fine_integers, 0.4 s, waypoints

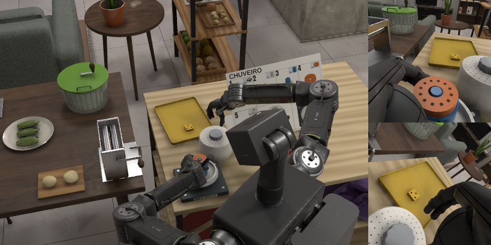R 533 -398 166, 0 0 -100, 98 -21 0, 46, tips 13 10 104, 20 68 105, 6 68 105, -9 33 55, -18 33 50. L 467 -219 107, -2 -69 -72, -100 5 -2, 49, tips 16 -9 104, 21 -71 105, 7 -71 105, -9 -36 47, -18 -35 42. Base. Camera -342 722 1412, 51 -55 -66, -75 -66 -3
53348,-39751,16629,24440,19692,14,4616,1251,961,10433,1963,6845,10538,568,6829,10528,-854,3330,5511,-1819,3260,4988,46748,-21919,10711,17209,-18213,7148,4911,1565,-924,10430,2104,-7073,10532,673,-7116,10549,-860,-3589,4706,-1836,-3523,4243,0,0,0

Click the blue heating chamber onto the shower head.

53474,-39851,16526,24479,19680,128,4620,1259,927,10436,1963,6840,10541,566,6835,10524,-859,3335,5446,-1759,3259,4882,46835,-22004,10986,17290,-18182,7022,3462,1658,-4652,9238,1855,-5206,10291,473,-5150,10019,-874,-3609,4704,-1779,-3447,4302,-14,-16,-1
